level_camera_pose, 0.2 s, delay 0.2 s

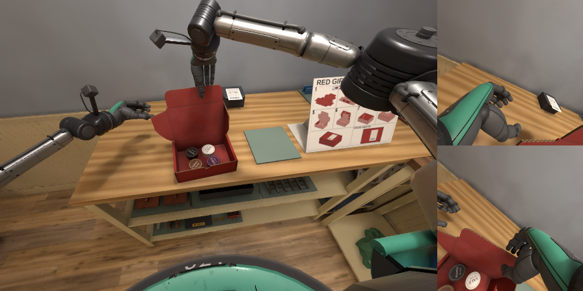R -59 277 492, 2 100 -5, -20 5 98, 31, tips 15 24 124, 21 69 125, 4 70 125, -12 70 122, -28 72 109. L -260 365 492, 79 43 43, 49 -5 -87, 50, tips 15 -14 124, 21 -80 125, 4 -79 125, -13 -79 121, -28 -82 109. Base. Head -9 47. Camera 546, 0 75 66, 100 0 0
R485569373502600495480505598031t500500500i500500500m500500500r500500500l500500500 L435591373579543543549495413050t500500500i500500500m500500500r500500500l500500500 B500500500 E500500

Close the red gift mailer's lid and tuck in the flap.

R485574372502600496480505598030m500499500r500501500 L438591374579544543549495413050
